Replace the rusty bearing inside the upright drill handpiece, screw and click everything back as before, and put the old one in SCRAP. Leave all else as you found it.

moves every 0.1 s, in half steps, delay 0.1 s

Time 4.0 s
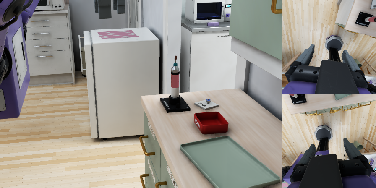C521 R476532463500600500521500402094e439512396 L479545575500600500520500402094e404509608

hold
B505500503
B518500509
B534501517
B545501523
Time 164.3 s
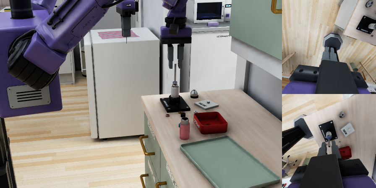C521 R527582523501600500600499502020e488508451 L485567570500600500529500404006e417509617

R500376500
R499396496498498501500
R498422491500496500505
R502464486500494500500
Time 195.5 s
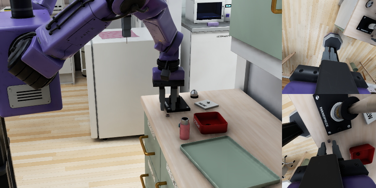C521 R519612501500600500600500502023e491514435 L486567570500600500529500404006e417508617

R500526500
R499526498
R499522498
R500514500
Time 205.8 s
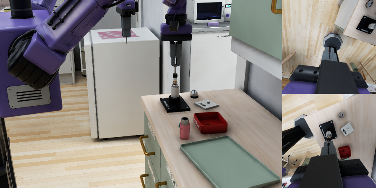C521 R527582523501600500600499502006e488508451 L485567569500600500529500404006e417509617

R500550500
R500560500
R500558500
R500550500
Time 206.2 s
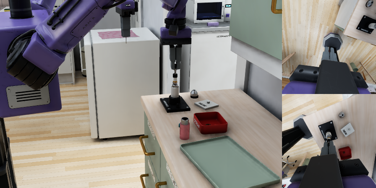C521 R527586523501600500600499502006e489509451 L485567569500600500529500404006e417509617

R500544500
R500540500
R500536500
hold
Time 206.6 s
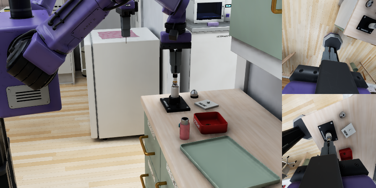C521 R527589523501600500600499501006e489510452 L485567569500600500529500404006e417509617

hold
R499514498500500503511
R499498498
R500482500
R503456500e492490493
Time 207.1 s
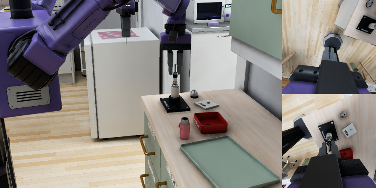C521 R527590523500600500600500502017e490510452 L485567570500600500529500404006e417509617

R496442498e491486492
R497434492500500500521e487484490
R498434481e483480480
R503442468e483482470
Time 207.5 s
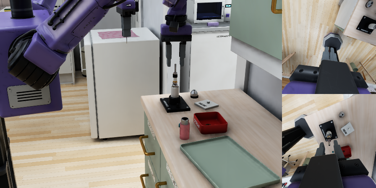C521 R527581522500600500600500502038e488508450 L485567570500600500529500404006e417509617

R502466446e485488454
R501490429e487496440
R500520410e489504423
R500542397e492514413
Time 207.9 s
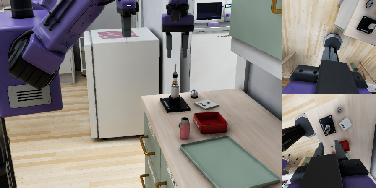C521 R527574515500600500600500501038e485506443 L486567570500600500529500404006e417509617

R501558389e492522406
R503562388e492528406
R503562388e487532407
R500562387e484538409
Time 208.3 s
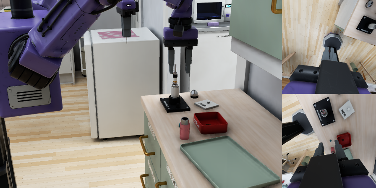C521 R528582496500600501600500501038e484509427 L486567570500600500529500404006e417509617

R500564390e482544413
R500564397e480546420
R501558409e481544432
R501550424e483540445
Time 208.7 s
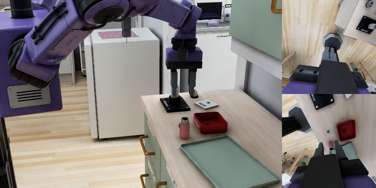C521 R528593477500600501600500501038e481516411 L485567570500600500529500404006e417509617

R501538444
R499528463
R500516480
hold
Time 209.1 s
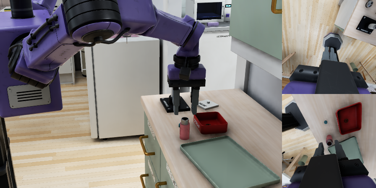C521 R529600466500600501600500501038e478522403 L486567569500600500529500404006e417509617

hold
hold
R500506500
R500514500
R500526500
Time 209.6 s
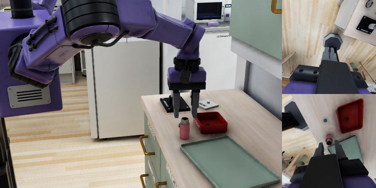C521 R529602465500600500600500501038e478523402 L486567570500600500529500404006e417509617

R500534500
R500538500
R500536500
R498530501
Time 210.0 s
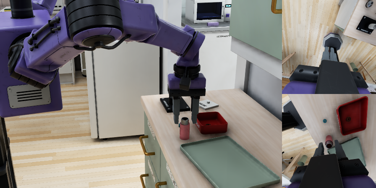C521 R529607465500600500600500502038e480524403 L486567570500600500529500404006e417509617

R497522500
R498514501
R500506500500500500462
R500502500
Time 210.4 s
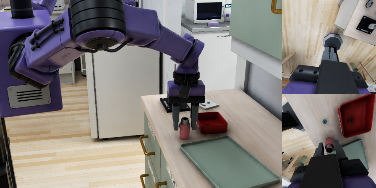C521 R529611465500600500600500501038e481525403 L486567570500600500529500404006e417509617

hold
hold
R500498500500496500500
R500488500499482498500
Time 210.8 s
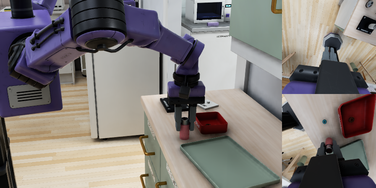C521 R529611465500600500600500502026e481525403 L486567570500600500529500404006e417509617

R500474500500464500500e493510488
R500456503500438500500e492514483
R499440508500418500500
R500426523500404500500
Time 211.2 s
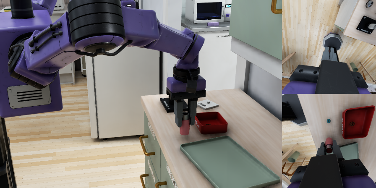C521 R529606465500600500596500526026e480526402 L486567570500600500529500404006e417509617

R499418538500398500500
R499418561500386500500
R497422580500376500500e529480546
R499430598500368500500e541482561
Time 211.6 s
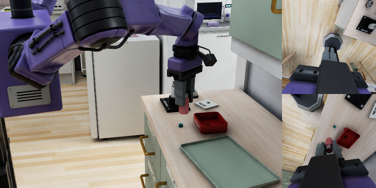C521 R528593472500600500562500578026e481524403 L485567569500600500529500404006e417509617

R499438611500364500500e548486574
R498444620500364500500e550488583
R497446622500364500500e549494588
R497446622502364499500e547500592
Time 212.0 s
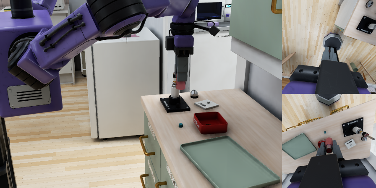C521 R528582491500600499486501599026e488521416 L486567570500600500529500404006e417509617

R497446622503364500500e544506595
R497456612501364502500e539516591
R498470600501366502500
R499484578500376500500
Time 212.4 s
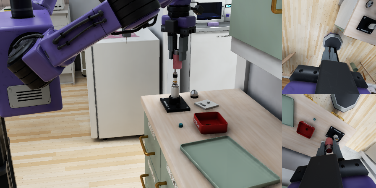C521 R527573512500600499418500557026e496522432 L485567570500600500529500404006e417508617

R500494560502390499500
R500504540502412499500
R500510523503434500500
R499510508500460500500
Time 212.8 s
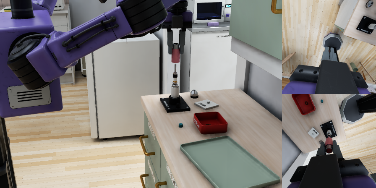C521 R527572522500600500400500498026e500526443 L486567570500600500529500404006e417509617

hold
R500502500500494500500
hold
hold
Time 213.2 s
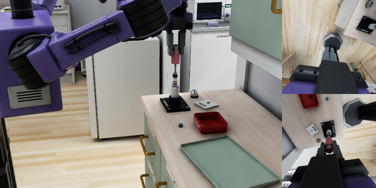C521 R527573523500600500401500485026e501529444 L486567570500600500529500404006e417509617

R500506500
R500516500
R500530500
R500540500e511526494
R499552498
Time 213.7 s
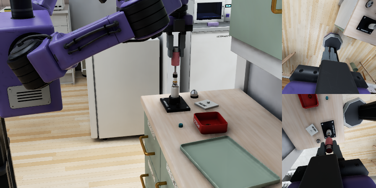C521 R527576523500600500401500485026e502530443 L486567570500600500529500404006e417509617

R499560498
R499560498
R500552500
R500540500
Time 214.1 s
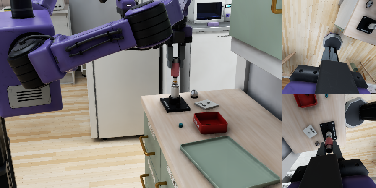C521 R527585523500600500401500485026e504535442 L486567570500600500529500404006e417509617

R500530500
R500518500
R500512500
R500510500
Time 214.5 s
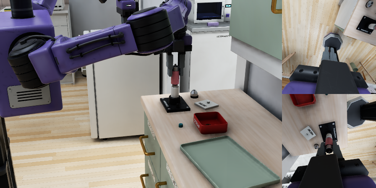C521 R527591523500600500401500485026e505538442 L486567570500600500529500404006e417509617

R500510500
R500510500
R499510498
hold
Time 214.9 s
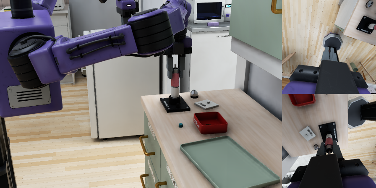C521 R527593523500600500401500485026e505539442 L486567570500600500529500404006e417509617

R499506498
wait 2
R499506498500550500500e498492501
R499506498500598500500
R499506498500636500500
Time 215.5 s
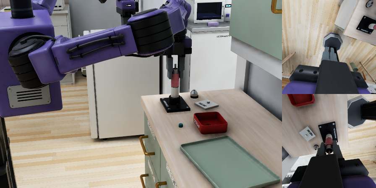C521 R527593523500600500400500491026e505538442 L485567570500600500529500404006e417509617

R499506498500646500500e484454505
R499506498500650500500
R499506498498650501500
R499506498498650501500e479452516
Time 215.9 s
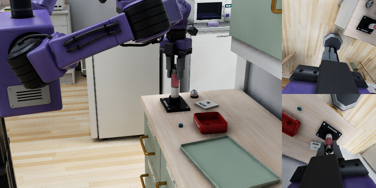C521 R527593523500600500426500567026e502531443 L485567570500600500529500404006e417509617

R499506498498650501500
R499506498500650500500
R499506498500650500500
R499506498500650500500e470452527
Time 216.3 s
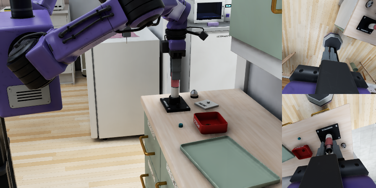C521 R527593523500600500506500600026e498522446 L485567570500600500529500404006e417509617

R497506500498650501500
R497506500498650501500
R497506500500650500500
R498506501500650500500e461458542
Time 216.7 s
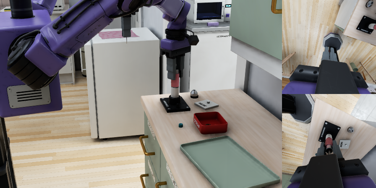C521 R527593523500600500581500559026e492513451 L485567569500600500529500404006e417509617

R498506501498650501500
R500506500498650501500
R500506500500650500500
R500506500500650500500
